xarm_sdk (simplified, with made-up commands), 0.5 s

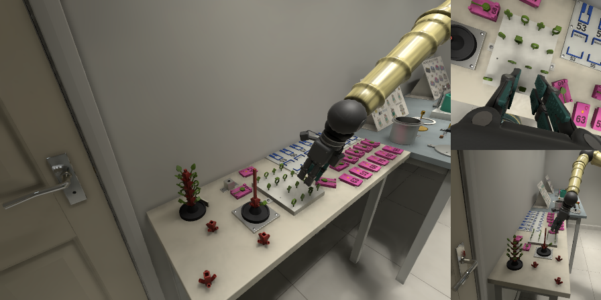R 707 -77 96, 34 -2 -94, -4 -100 0, 30. Camera 400 473 506, 72 -52 -46, -61 -79 -7
arm.set_servo_cartesian([706.5, -77.0, 95.7, 179.8, -19.8, -1.9])
arm.set_gripper_position(230)

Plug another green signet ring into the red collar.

arm.set_servo_cartesian([706.5, -77.9, 81.5, 179.6, -20.1, -2.4])
